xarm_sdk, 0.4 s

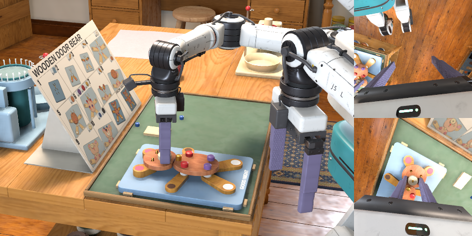R 506 -227 867, 1 0 -100, -14 -99 0, 42. L 357 179 1020, 0 0 -100, 0 100 0, 128. Camera 750 1000 1601, -19 -87 -45, -98 21 1
right.set_servo_cartesian([506.5, -226.6, 867.3, 179.9, -0.4, -8.2])
right.set_gripper_position(280)
left.set_servo_cartesian([356.8, 178.5, 1020.4, 180.0, 0.0, -179.9])
left.set_gripper_position(850)

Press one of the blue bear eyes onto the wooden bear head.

right.set_servo_cartesian([506.6, -227.1, 877.3, 179.8, -0.4, -8.2])
right.set_gripper_position(313)
left.set_servo_cartesian([357.0, 178.4, 1020.4, 180.0, -0.1, -179.9])
